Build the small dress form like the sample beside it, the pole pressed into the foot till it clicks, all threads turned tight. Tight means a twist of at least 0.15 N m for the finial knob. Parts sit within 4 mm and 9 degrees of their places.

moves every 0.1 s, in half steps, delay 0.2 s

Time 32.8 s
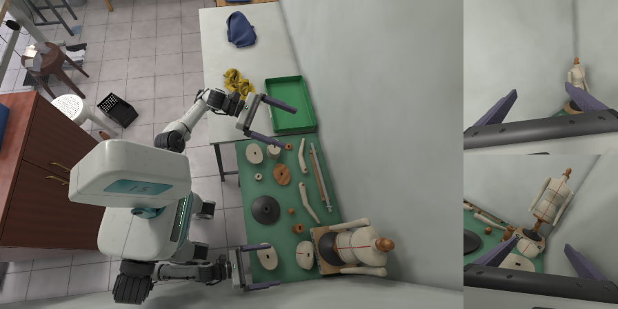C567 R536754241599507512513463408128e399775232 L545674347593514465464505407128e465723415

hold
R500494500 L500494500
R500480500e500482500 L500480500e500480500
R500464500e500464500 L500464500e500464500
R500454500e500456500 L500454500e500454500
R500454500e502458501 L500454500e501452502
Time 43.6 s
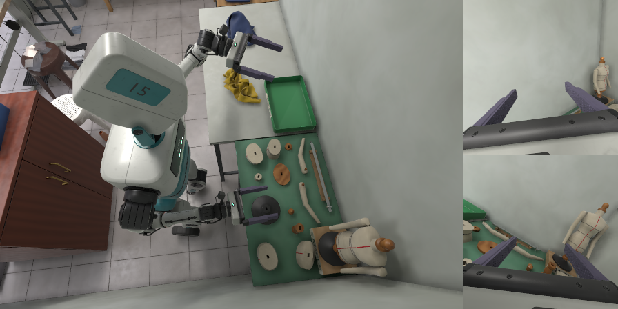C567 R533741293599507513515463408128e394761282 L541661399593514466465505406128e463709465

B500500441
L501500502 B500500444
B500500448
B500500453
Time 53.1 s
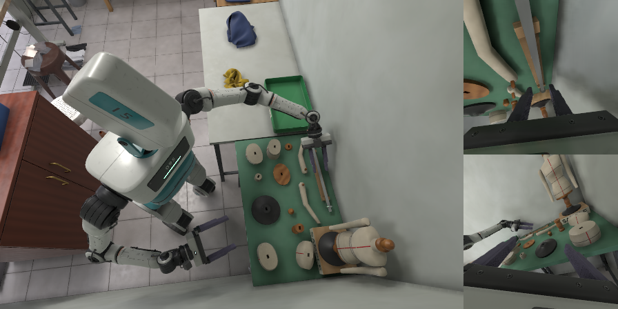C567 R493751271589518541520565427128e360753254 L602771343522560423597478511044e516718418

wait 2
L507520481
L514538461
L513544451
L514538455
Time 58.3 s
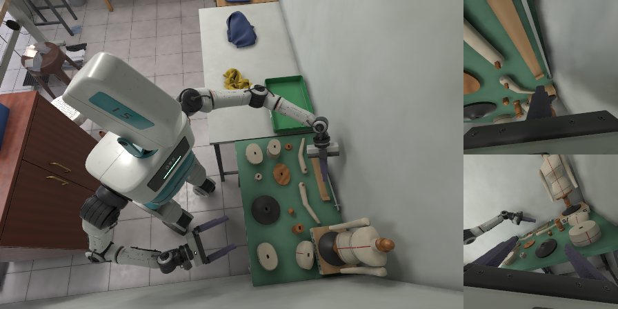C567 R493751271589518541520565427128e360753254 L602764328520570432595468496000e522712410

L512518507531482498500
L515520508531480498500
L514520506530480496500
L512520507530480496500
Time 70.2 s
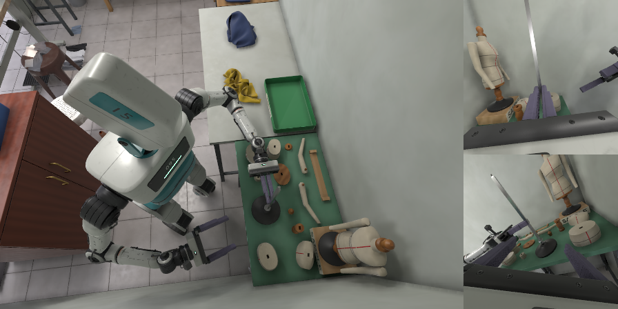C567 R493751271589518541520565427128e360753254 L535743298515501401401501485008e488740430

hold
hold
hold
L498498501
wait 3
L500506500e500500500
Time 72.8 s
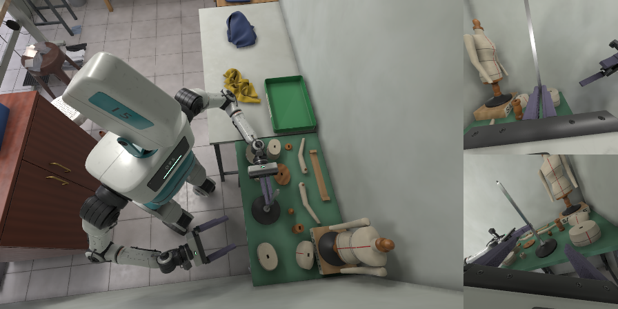C567 R493751271589518541520565427128e360753254 L534749298515501401401501485008e485743428

hold
hold
hold
L502506499500498500500
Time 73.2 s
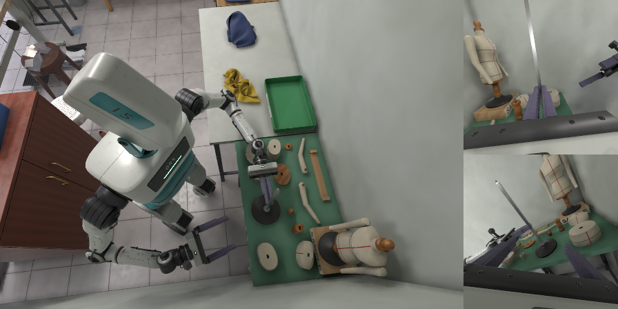C567 R493751271589518541520565427128e360753254 L534748298515501401401501485008e485742428

L502514499502498499500
L500516500504500499500
L500520500506500500500
L501526502
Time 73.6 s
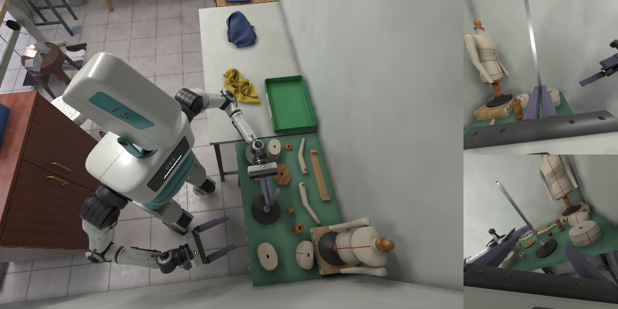C567 R493751271589518541520565427128e360753254 L534749297515501401401501485008e485743428

L501532502508500500500
L501534502509500502500
hold
hold
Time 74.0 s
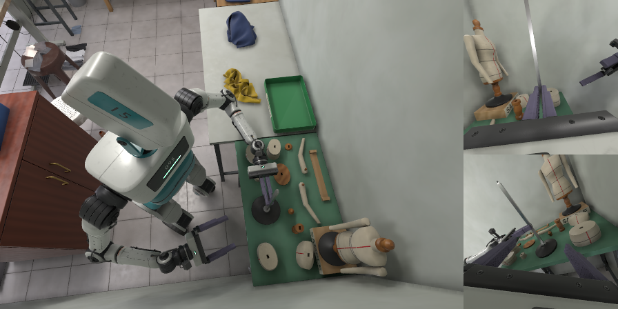C567 R493751271589518541521565427128e360753254 L534749297515501401401501485008e486742428

L503522503504500501500
L503512503502500501500
L502502501500500500500
L500496500
L500494500
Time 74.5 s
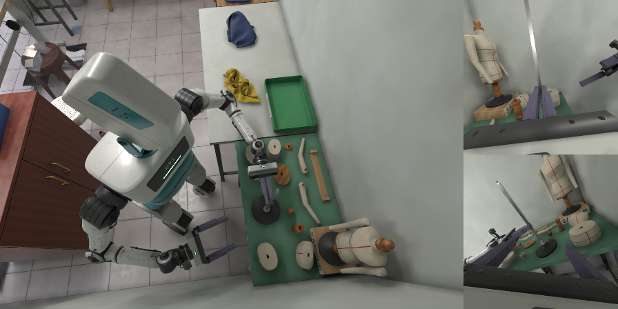C567 R493751271589518541520565427128e360753254 L534749298515501401401500485008e485743428

hold
hold
hold
L500500500
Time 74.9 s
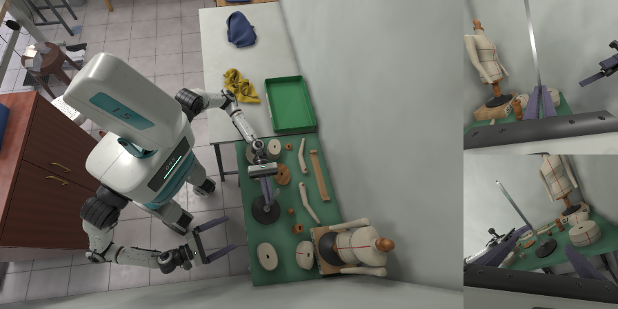C567 R493751271589518541520565427128e360753254 L534748298515501401401500485008e486742428

L500502500499500498517
hold
hold
hold
hold
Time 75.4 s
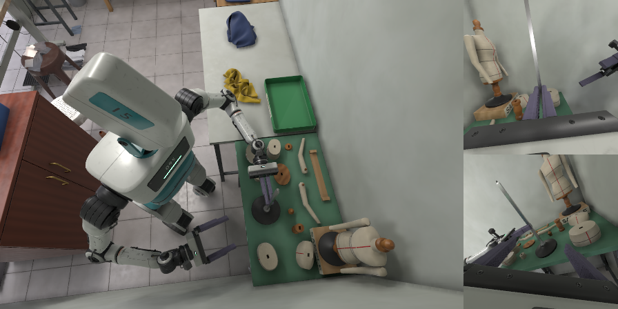C567 R493751271589518541520565427128e360753254 L534748298515501401401501485016e485742428

hold
L500502500502500501500
L499502496513500503500
L496502495526500503500
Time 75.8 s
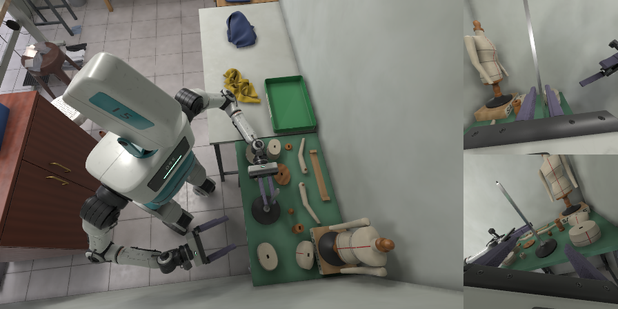C567 R493751271589518541520565427128e360753254 L534749298515502401401501485025e486742428

L497504497524500504500
L502504501518500503500
L499502498513502503500
L495498495513502501500
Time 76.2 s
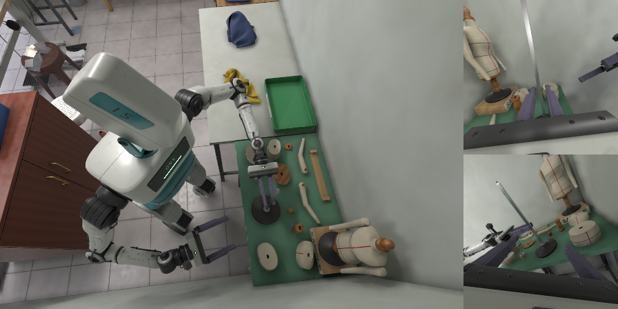C567 R493751271589518541520565427128e360753254 L534749297515518403401501485025e501724433

L498502499513500503500
L501502502513500503500
L498502499513502503500
L502504501513500501500
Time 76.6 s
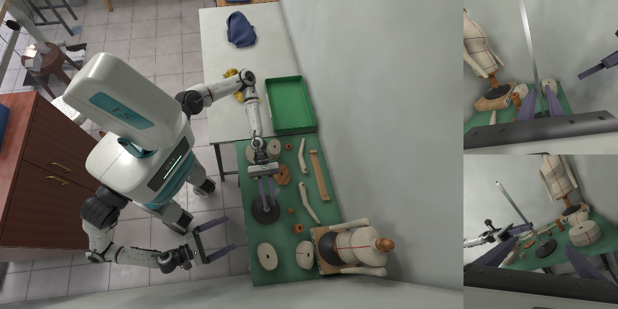C567 R493751271589518541520565427128e360753254 L534749296514527405401500486025e512708431

L503504503513498501500
L500504500513500503500
L502504499513500503500
L502506499517500502500
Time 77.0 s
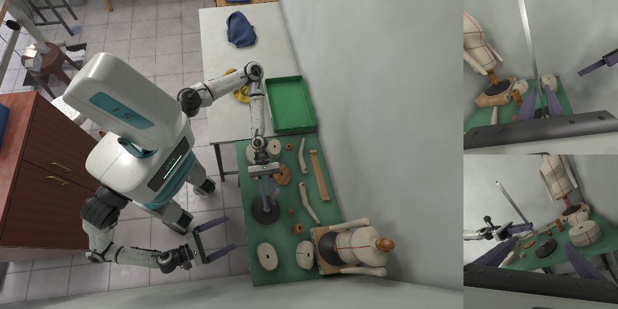C567 R493751271589518541520565427128e360753254 L534749296514536408401500485025e518695427

L500504500521500502500
L500504500524500504500
L502506499526500503500
L504506501528500503500e509414442
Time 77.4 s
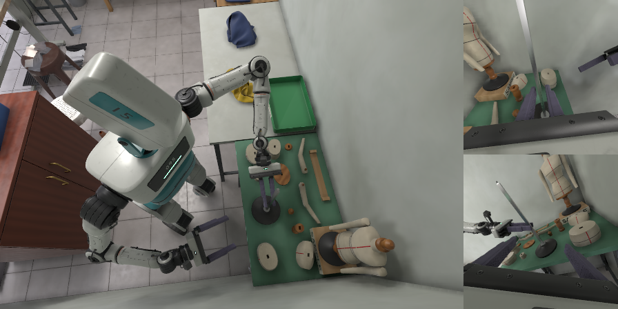C567 R493751271589518541520565427128e360753254 L534750296513548413401500485025e523678419

L504504501525500501500e503434449
L502504501521500502500e499452461
L500504500519498503500e500464469
L500502500518498503500e499472473
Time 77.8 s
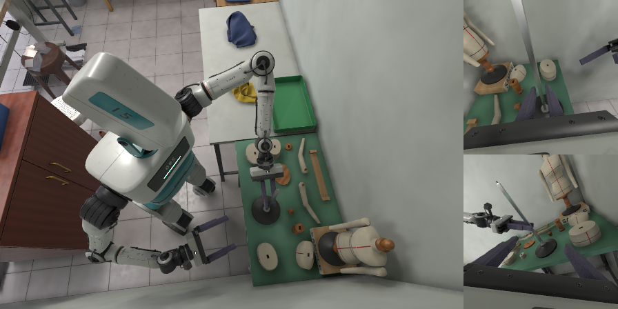C567 R493751271589518541520565427128e360753254 L535751296512564424401501485025e524664408

L500504500519500503500e498472469
L498506501522500504500e495464460
L496504501524500504500e493458452
L498502501518500503500e494470464
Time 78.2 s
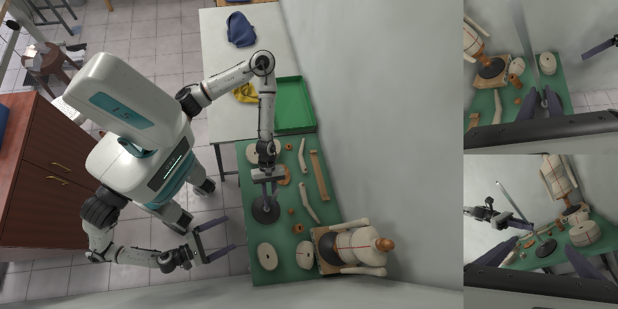C567 R493751271589518541520565427128e360753254 L535752296511574433401501485025e523657401

L498502501
L498502501502500501500
hold
hold
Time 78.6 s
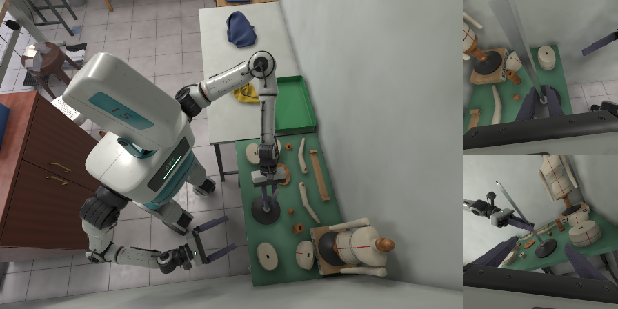C567 R493751271589518541520565427128e360753254 L534752296510579440401501485025e522653396

L500500500500500500476
hold
hold
hold
hold
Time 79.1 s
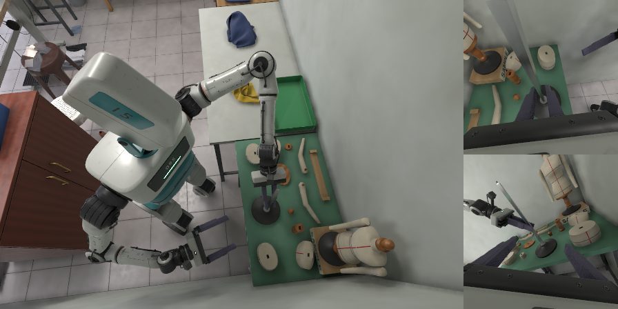C567 R493751271589518541520565427128e360753254 L534752296510579440401501485016e522653396

hold
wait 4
L502502501
hold
hold
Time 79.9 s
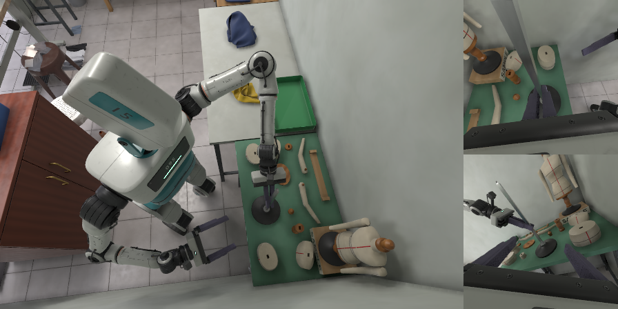C567 R493751271589518541520565427128e360753254 L534752296510579440401501485008e522653396

L502490499e500504508
L502480499e498502517
L500472500e496498522
L500470500e495500520
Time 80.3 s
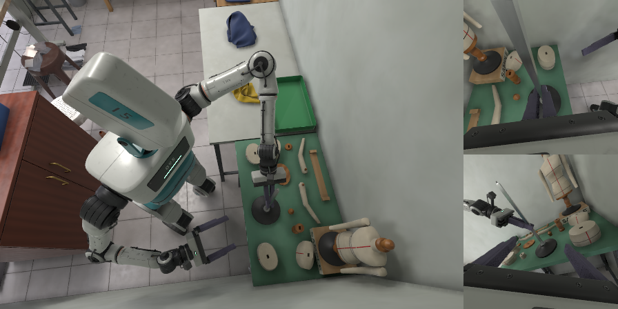C567 R493751271589518541520565427128e360753254 L535751296509579440401500485008e522654398

L502480499
hold
L500504500
L498512501e507514502
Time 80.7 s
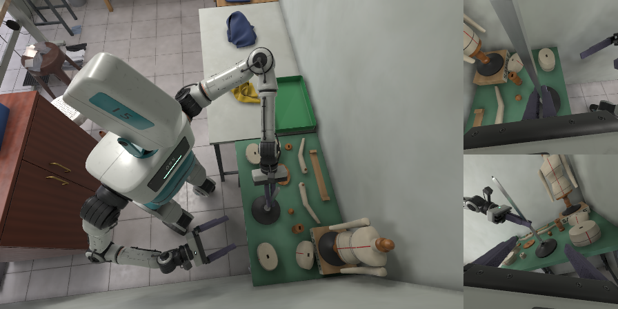C567 R493751271589518541520565427128e360753254 L535747296510579440401501485008e522654401

L499510502
hold
hold
hold
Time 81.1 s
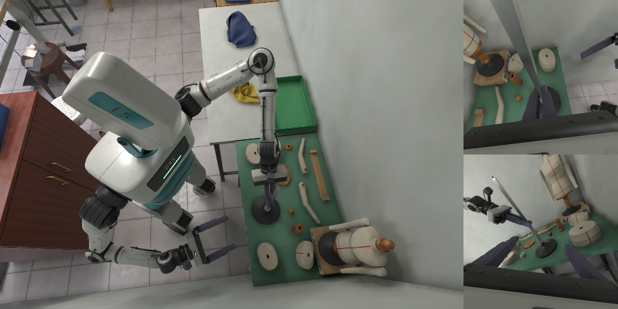C567 R493751271589518541520565427128e360753254 L535747296510579440401501485008e522655401

L498506501
L498500501e504514505
Le505516509
L496502501
L496506501e505518505
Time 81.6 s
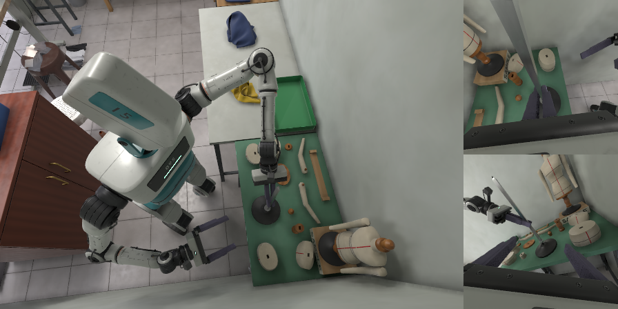C567 R493751271589518541520565427128e360753254 L535747296510579440401501485008e523657402

L496510501e506522507
L498512501
hold
hold
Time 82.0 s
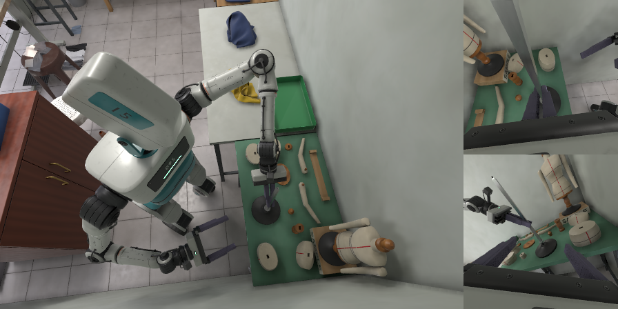C567 R493751271589518541520565427128e360753254 L534747296511579440401502485008e524659404

L498504501
L498496501e502512508
L498494501e502512508
Le501504502
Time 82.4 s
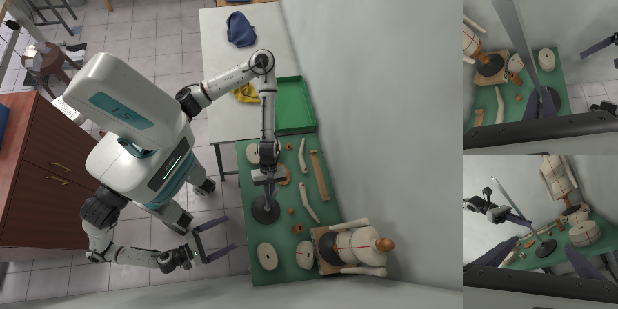C567 R493751271589518541520565427128e360753254 L534747297510579440401501485008e524660404

hold
hold
L502498499
Le502508506
hold
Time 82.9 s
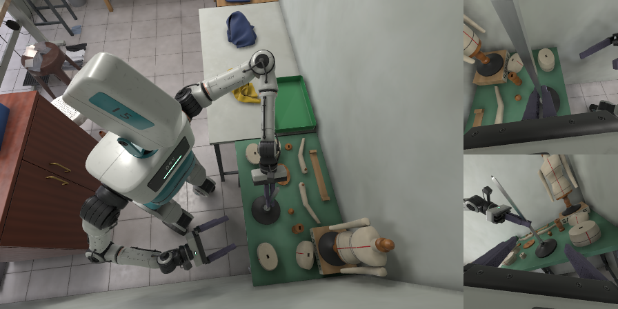C567 R493751271589518541520565427128e360753254 L534747296510579440401501485008e524661405

hold
L500500500
L500506500e504516505
L500508500e505522505
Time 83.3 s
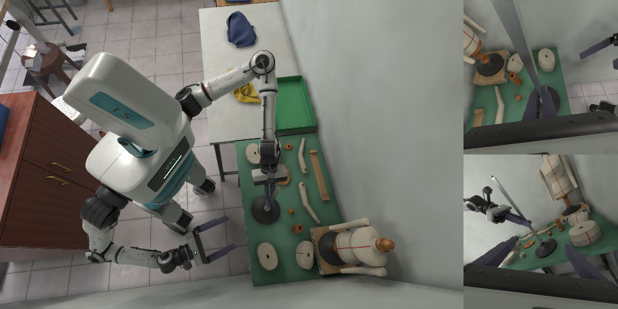C567 R493751271589518541520565427128e360753254 L534747296510579440401501485008e524662405

L500508500e505520503
hold
hold
hold
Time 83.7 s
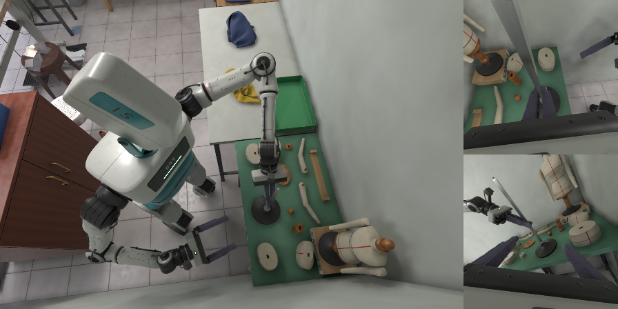C567 R493751271589518541520565427128e360753254 L534749296510580440401501485008e525666406

hold
L500510500
L500522500e506522498
L500524500e506526500
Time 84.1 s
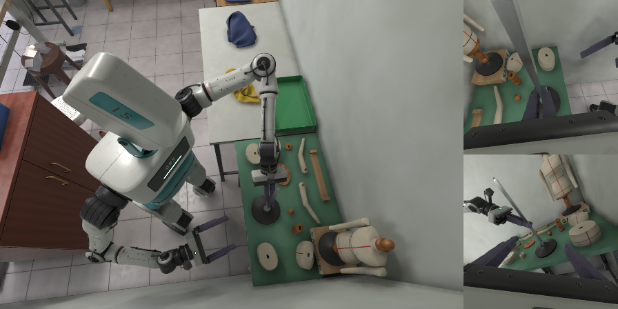C567 R493751271589518541520565427128e360753254 L534750296510579440401501485008e525666406

L502518501e504522501
L501518502
L501524502502500499500
L502532501
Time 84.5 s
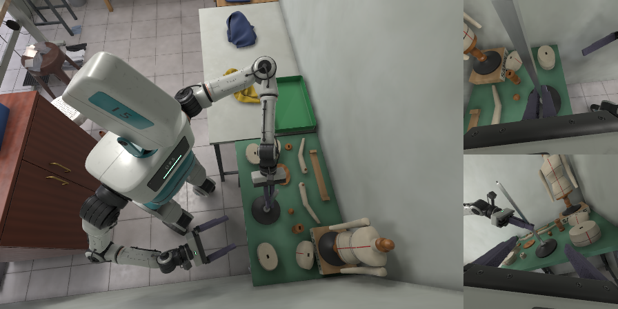C567 R493751271589518541521565427128e360753254 L534752296510579440401501485008e526670406

L503538503502500501500
hold
L502538506
hold
